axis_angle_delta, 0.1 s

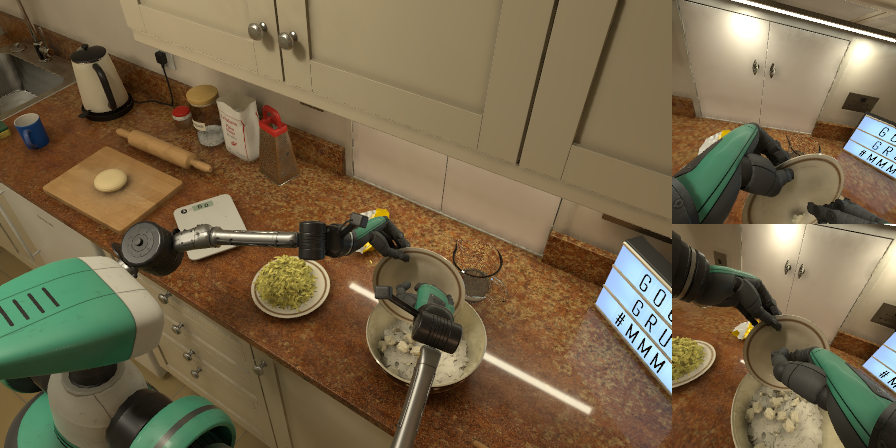R 521 -368 188, 3 43 -90, 99 10 9, 10, tips 50 83 84, 22 113 121, -2 102 127, -15 114 119, -35 118 91. L 618 -304 241, 29 -70 -66, -94 -32 -7, 0, tips 14 -38 124, 21 -51 126, 5 -50 125, -12 -48 119, -27 -48 108. Camera -68 -662 1082, 56 44 -70, 58 -81 -4

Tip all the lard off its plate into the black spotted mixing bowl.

right position: 0.9 1.6 -2.6; rotation: 0.02 -0.92 -0.38 1.6; gripper: 1.0; thumb: 0.0 0.0 0.0; index: -0.1 0.0 0.0; middle: -0.1 0.0 0.0; ring: 0.1 0.0 -0.1
left position: 0.0 0.0 0.1; rotation: -0.99 -0.02 0.12 0.2; thumb: 0.3 -3.8 -2.1; index: -0.2 2.2 -1.1; middle: 0.0 0.8 -0.4; ring: 0.1 0.4 -0.2; little: -0.1 0.1 0.1
